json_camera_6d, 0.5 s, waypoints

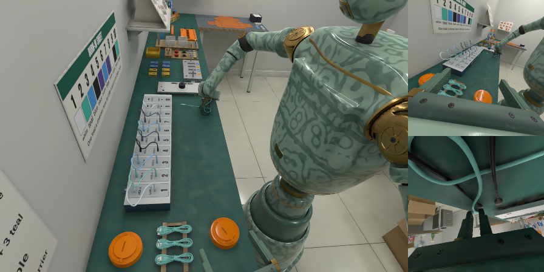R 46 -227 1309, 15 2 99, -97 -21 15, 14. L 54 238 479, -38 -48 79, 93 -18 33, 110. Base. Camera 717, 9 -74 -66
{"right": {"position": [0.046, -0.227, 1.309], "rotation": [-0.215, 0.977, 0.008, -0.966, -0.214, 0.147], "gripper": 0.014}, "left": {"position": [0.054, 0.238, 0.479], "rotation": [0.018, -0.861, -0.508, 0.926, -0.177, 0.333], "gripper": 0.110}, "base": [0.000, 0.000, 0.000]}

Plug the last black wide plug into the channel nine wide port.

{"right": {"position": [0.045, -0.228, 1.307], "rotation": [-0.215, 0.977, 0.008, -0.966, -0.214, 0.147], "gripper": 0.029}, "left": {"position": [0.054, 0.238, 0.479], "rotation": [0.018, -0.861, -0.508, 0.926, -0.177, 0.333], "gripper": 0.110}, "base": [0.000, 0.000, 0.000]}
